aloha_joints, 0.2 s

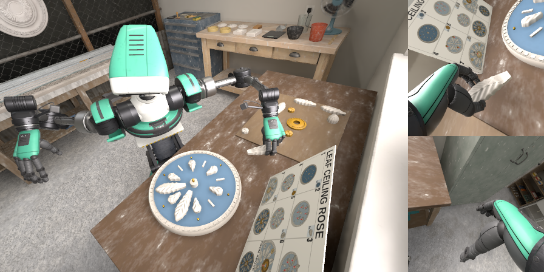R joints 112 129 -41 136 109 -95 33, 284 -414 1021, -2 2 -100, 93 -36 -2, 96, tips 15 -12 123, 21 106 124, 4 107 126, -12 107 121, -28 104 102. L joints 99 87 -67 110 94 -66 -1, 536 357 888, -1 1 -100, -91 41 1, 38, tips 15 -20 124, 24 -74 125, 6 -73 125, -10 -43 56, -22 -42 51. Torso joints 107. Base. Camera 919 -79 1486, -68 28 -68, 46 88 -10
[1.724, 1.522, -1.162, 1.924, 1.648, -1.158, -0.011, 0.40, 0.015, -0.020, 0.124, 0.024, -0.074, 0.125, 0.006, -0.073, 0.125, -0.010, -0.043, 0.056, -0.022, -0.042, 0.051, 1.954, 2.247, -0.720, 2.381, 1.896, -1.657, 0.578, 1.00, 0.015, -0.012, 0.123, 0.021, 0.106, 0.124, 0.004, 0.107, 0.126, -0.012, 0.107, 0.121, -0.028, 0.104, 0.102, 0.107, 0.000, 0.000, 0.000]

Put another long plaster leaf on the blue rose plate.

[1.901, 1.422, -1.339, 1.937, 1.685, -1.153, -0.056, 0.25, 0.018, -0.049, 0.116, 0.022, -0.058, 0.122, 0.005, -0.060, 0.121, -0.011, -0.043, 0.055, -0.021, -0.041, 0.052, 1.955, 2.247, -0.719, 2.379, 1.897, -1.659, 0.577, 1.00, 0.015, -0.012, 0.123, 0.021, 0.106, 0.124, 0.004, 0.107, 0.126, -0.012, 0.107, 0.121, -0.028, 0.104, 0.103, 0.107, 0.000, 0.000, 0.000]
